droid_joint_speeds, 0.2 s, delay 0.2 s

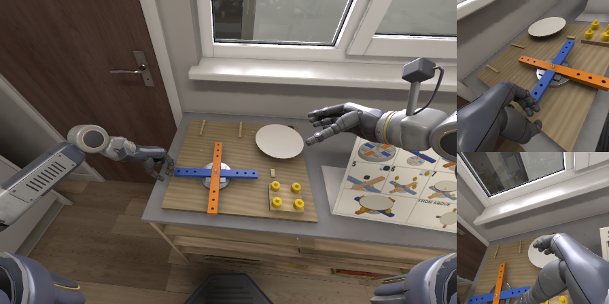R joints 81 71 -58 124 83 -72 79, 440 -203 309, 21 77 -60, 92 -36 -14, 96, tips 15 -12 123, 21 106 124, 4 106 125, -13 107 122, -28 104 102. L joints 71 72 -89 99 94 -65 -8, 439 213 96, -26 -20 -94, -79 61 9, 13, tips 15 -34 123, 24 -62 125, 6 -62 125, -10 -40 66, -21 -39 59. Torso joints 607. Base. Head 0 50. Camera 110 0 605, 65 0 -76, 0 -100 0

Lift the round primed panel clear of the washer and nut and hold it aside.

[0.00, 0.00, 0.00, 0.00, 0.00, 0.00, 0.00, 0.00, 0.000, 0.000, 0.000, 0.000, 0.000, 0.000, 0.000, 0.000, 0.000, 0.000, 0.000, 0.000, 0.000, 0.000, 0.000, -0.27, 0.02, -0.03, -0.02, -0.27, 0.12, 1.06, 0.81, 0.000, 0.000, 0.000, 0.000, 0.000, 0.000, 0.000, 0.000, 0.000, 0.000, 0.000, 0.000, 0.000, 0.000, 0.000, 0.000, 0.000, 0.000, 0.00, 0.00, 0.00]
